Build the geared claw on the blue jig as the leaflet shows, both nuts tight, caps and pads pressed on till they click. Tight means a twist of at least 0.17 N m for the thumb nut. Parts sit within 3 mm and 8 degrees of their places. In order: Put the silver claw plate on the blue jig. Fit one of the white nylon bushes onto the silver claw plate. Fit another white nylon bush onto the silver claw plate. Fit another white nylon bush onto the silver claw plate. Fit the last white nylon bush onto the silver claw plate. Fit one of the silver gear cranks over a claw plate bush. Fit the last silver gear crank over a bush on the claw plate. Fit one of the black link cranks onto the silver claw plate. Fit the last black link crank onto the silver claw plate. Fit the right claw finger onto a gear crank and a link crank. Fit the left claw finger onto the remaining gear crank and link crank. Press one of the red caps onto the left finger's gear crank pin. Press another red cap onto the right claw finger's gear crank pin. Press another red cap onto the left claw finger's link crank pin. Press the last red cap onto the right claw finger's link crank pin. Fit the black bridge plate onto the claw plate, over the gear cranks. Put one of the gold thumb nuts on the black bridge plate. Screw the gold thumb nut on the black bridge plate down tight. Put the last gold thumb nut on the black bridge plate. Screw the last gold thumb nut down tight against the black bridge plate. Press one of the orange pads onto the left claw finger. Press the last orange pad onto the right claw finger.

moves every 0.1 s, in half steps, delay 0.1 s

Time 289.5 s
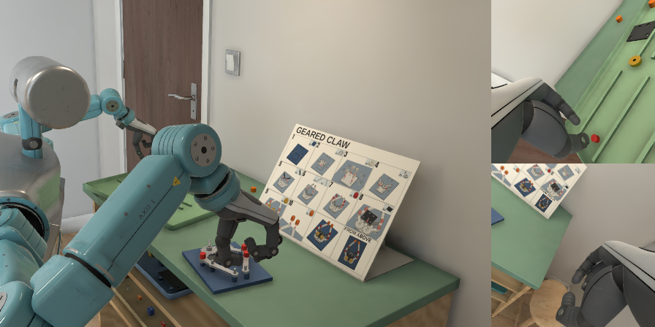C517 R504594414500600500590500544008t518530607i518563608m506543574e444586357 L421623649500599511416506447007t515469623i516439624m506456574e336594605

L505500515496538502500
L504502512496536502500
L503504514496536502500
L506504513498538503500
L505506515498538503500
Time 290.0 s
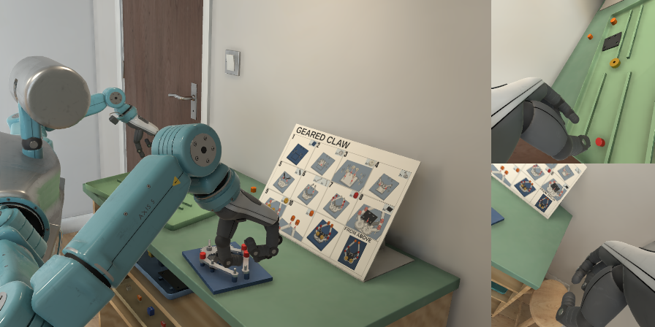C517 R504594414500600500590500544008t518530607i518563608m506543574e444586357 L422624652501600507402502481012t515473624i515434626m506456574e341594607

L503506514496538502500
L502508511496536502500
L504510509496536502500
L502510511498538503500
L504512509498538503500
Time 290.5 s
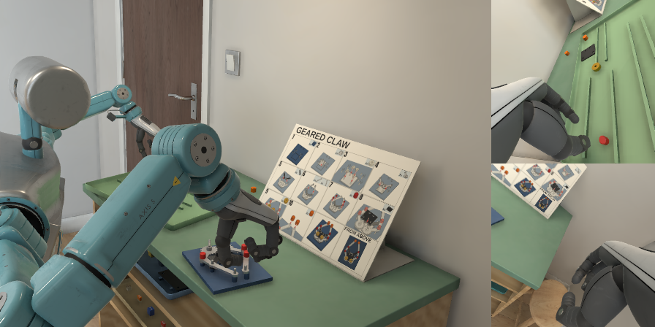C517 R504594414500600500590500544008t518530607i518563608m506543574e444586357 L423626655501600504401500515012t515473624i515434626m506456574e352594611

L503514507496536502500
L501514506496534502500
L501512503497532501500
L500512500497526501500
L500516500499518502500
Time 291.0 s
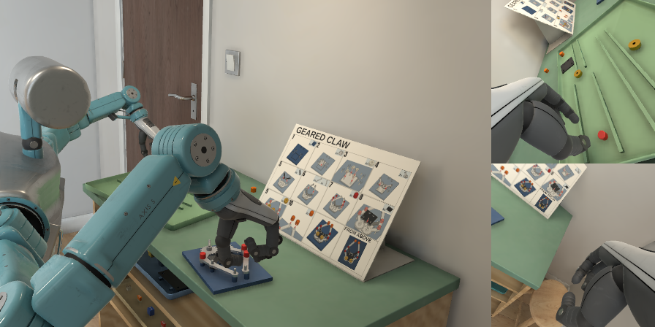C517 R504594414500600500590500544008t518530607i518563608m506543574e444586357 L424629657500600501411500546012t515473624i515434626m506456574e365593614

L499514502500510500500
L499508502500504500500
hold
hold
L495512492
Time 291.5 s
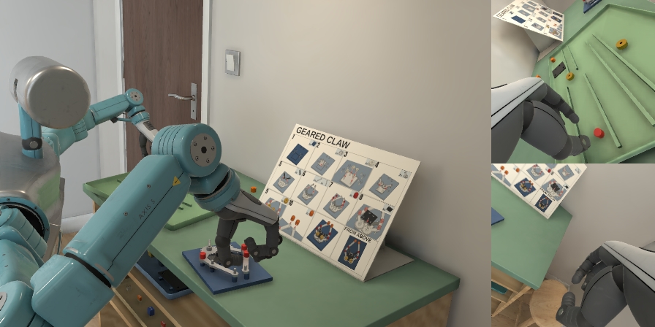C517 R504594414500600500590500544008t518530607i518563608m506543574e444586357 L424631657500600500416500554012t515473624i515434626m506456574e370594614

L492526486
L493538489502498501500
L496540495
L498536499
L500526500
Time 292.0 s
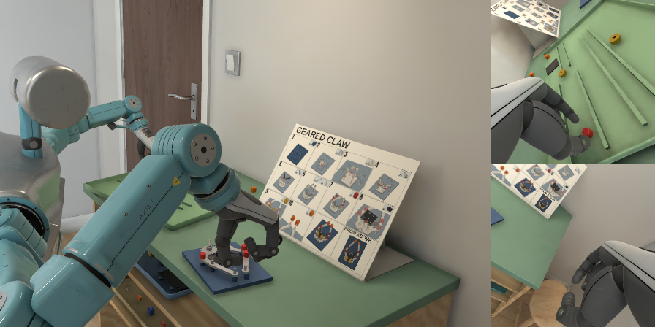C517 R504594414500600500590500544008t518530607i518563608m506543574e444586357 L422638655499600501415499553012t515473624i515434626m506456574e364595614

L500514500
hold
hold
Lt500495500i500505500
L500500500
Li500506500
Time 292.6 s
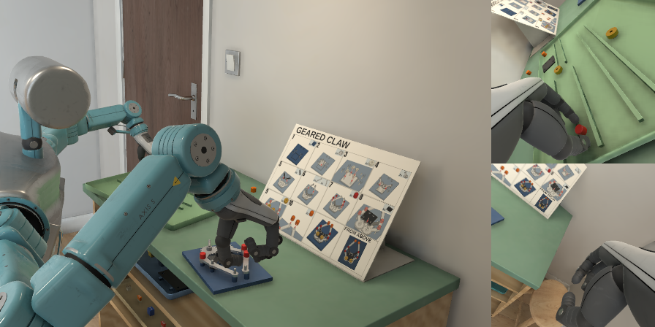C517 R504594414500600500590500544008t518530607i518563608m506543574e444586357 L422641655500600501415500553011t515472624i515434626m506456574e363596614

Lt500496500i501506500
Li501506500
Lt500496500i501507499
Lt501498499i501505498
Lt501493498i501508497m500500498
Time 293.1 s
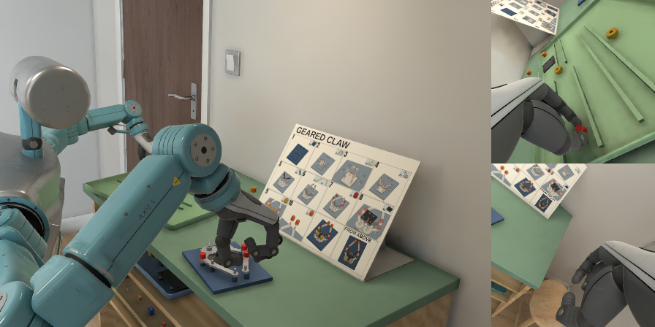C517 R504594414500600500590500544008t518530607i518563608m506543574e444586357 L422641655500600501415500553003t515467625i516441626m506456574e363596614

Lt502488496i502511496m500500497
Lm500500497
Lt501487496i502511496m500500497
L500498500m500500497
L500486500m500500497
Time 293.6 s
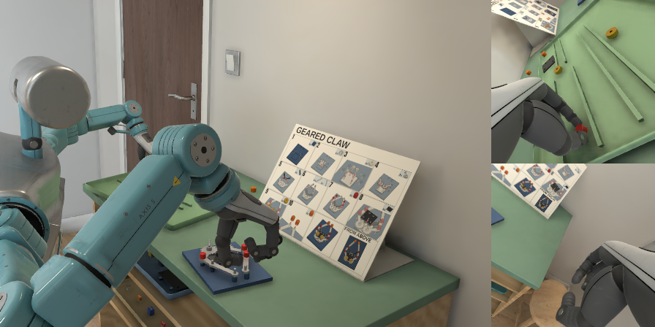C517 R504594414500600500590500544008t518530607i518563608m506543574e444586357 L422641655500600501415499553002t515466624i516443625m506456571e363596614

L500470500
L500452500m500500497
L500442500
L500442500
L500452500t502488496m500500497
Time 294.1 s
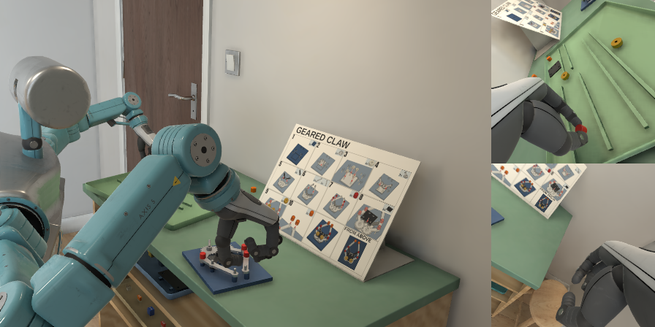C517 R504594414500600500590500544008t518530607i518563608m506543574e444586357 L422632655500600501415500553002t514466624i516443625m506456567e364594614

L500472500
hold
Lt503489497m500499498
hold
hold
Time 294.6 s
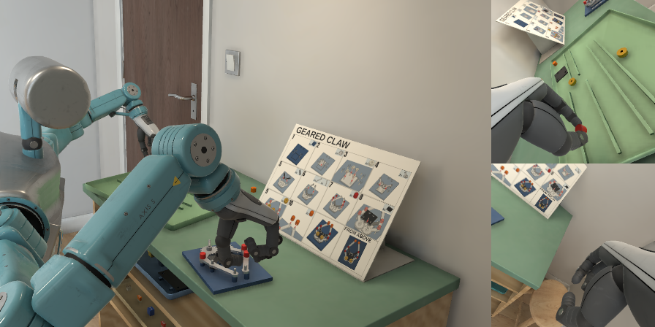C517 R504594414500600500590500544008t518530607i518563608m506543574e444586357 L422626655500600501415499553002t515466624i516443625m507456563e366593614

L507492481499504502500
L515482462499510502500
L525482438500514500500
L531488420498516499500
L537494408498520499500
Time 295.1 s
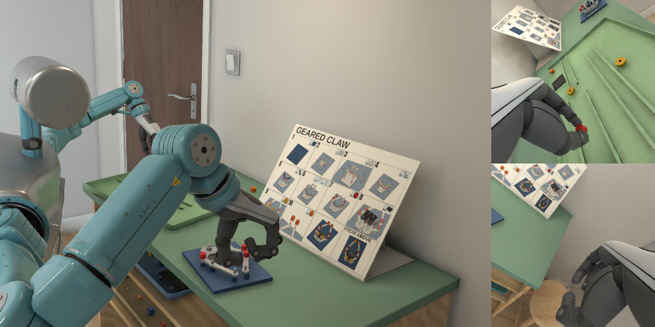C517 R504594414500600500590500544008t518530607i518563608m506543574e444586357 L425623648499600501419499558002t516467624i516443625m507455562e364593614

L540496400498522499500
L542498396498522499500
L542500396498520499500
L542500396498520499500
L542500396498522499500
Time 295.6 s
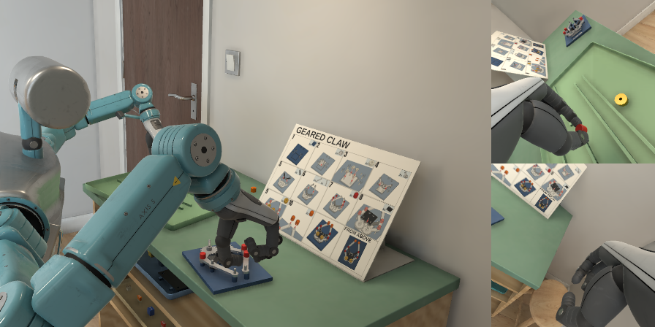C517 R504594414500600500590500544008t518530607i518563608m506543574e444586357 L436622622499600501431499572002t516467624i516443625m507455562e360593613

L542500396498522499500
L542500396497522501500
L541500398497522501500e544498505
L541500398498522499500
L541500398498520499500
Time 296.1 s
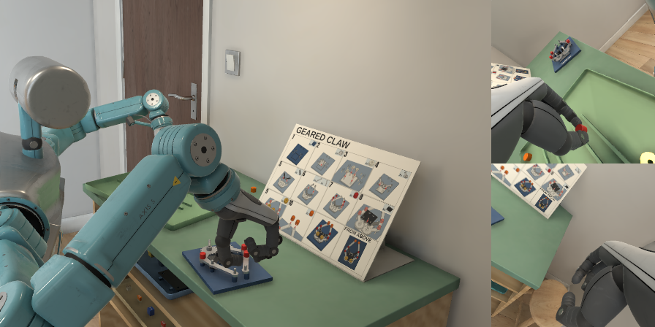C517 R504594414500600500590500544008t518530607i518563608m506543574e444586357 L446622595499600500446499584002t516467624i516443625m507455562e369594614

L540502395500520500500
L542500396500522500500
L541498398498522499500
L541500398498520499500e579496484
L541500398498520499500e583492477
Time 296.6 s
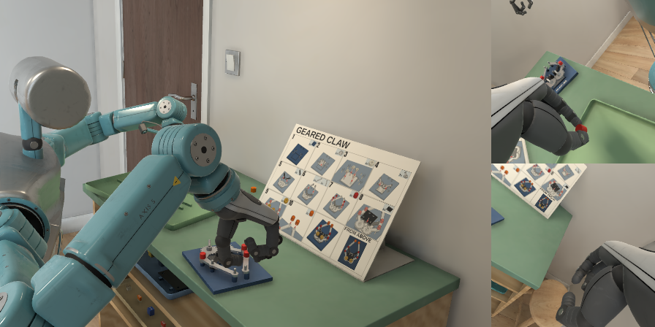C517 R504594414500600500590500544008t518530607i518563608m506543574e444587357 L457622568499600501463499593002t516467624i516443625m507455562e388594613

L541500398498522499500e588494470
L541500398498522499500e590496462
L541500398500520500500
L542500396500520500500
L542500396498522499500
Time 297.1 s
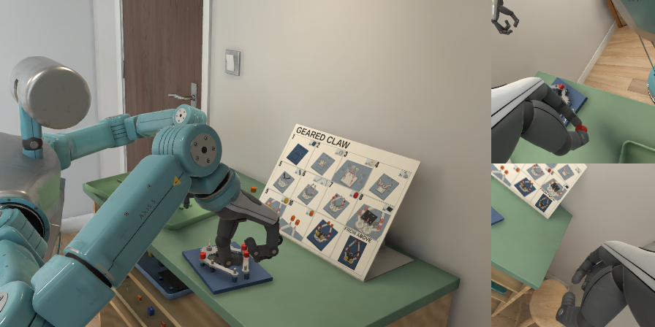C517 R504594414500600500590500544008t518530607i518563608m506543574e444586357 L468622541499600500482499598002t516467624i516443625m507455562e411593604

L541500398498522499500e581494433
L541500398498520499500e575490427
L539502397499520497500e573492418
L539506397501522498500e568496411
L540508400500520500500e561498404
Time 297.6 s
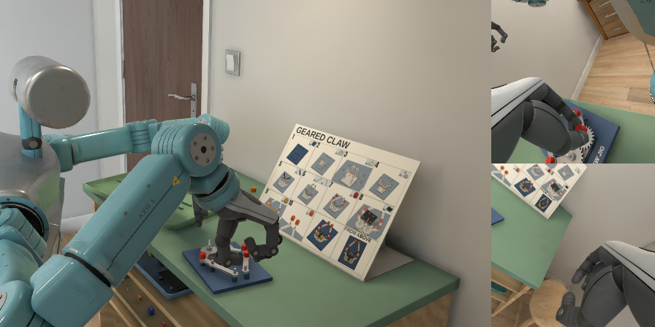C517 R504594414500600500590500544008t518530607i518563608m506543574e444586357 L479623514499600500501500600002t516467624i516443625m507455562e433591585

L536516409498518499500t502488496i501510497e548504410
L528528426498516499500e534512424
L518538457499510497500
L508538484499506497500
L503524499
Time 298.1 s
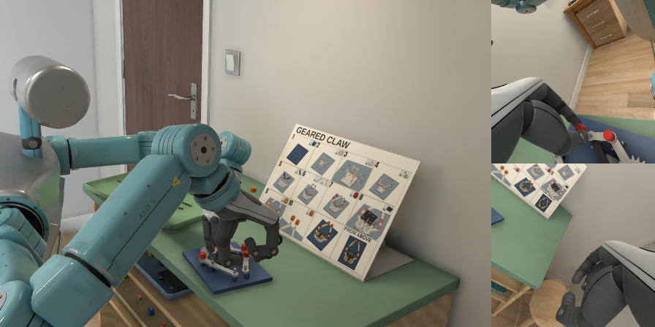C517 R504595414500600500590500544008t518530607i518563608m506543574e443586357 L487628493499600500517500599002t516466624i516442626m507455562e444593564

L500508500
hold
L500500500
hold
L500502500
L502504501
L502508501t500490497i502512496
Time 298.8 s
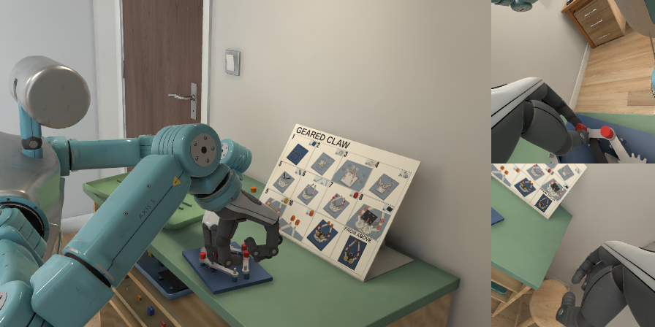C517 R504594414500600500590500544008t518530607i518563608m506543574e443586357 L487631493500600500518500598002t516465624i516442626m507455562e444595564

L502510501
L500510500
hold
hold
hold
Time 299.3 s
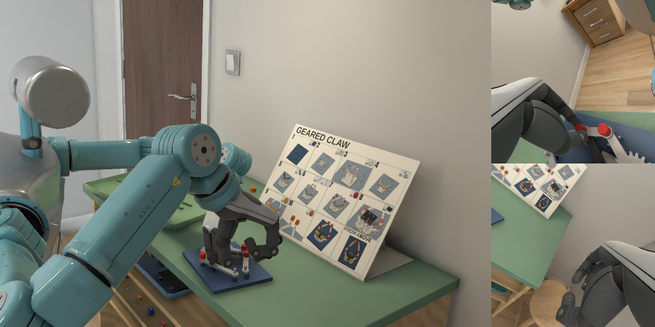C517 R504594414500600500590500544008t518530607i518563608m506543574e443586357 L487633493500600500518500598002t516466624i516442626m507455562e444596564

L500502500t502483494i503518493m500500501
L500506500t503477491i505523489
L500508500i505524489
L500508500t503476491
L500510500
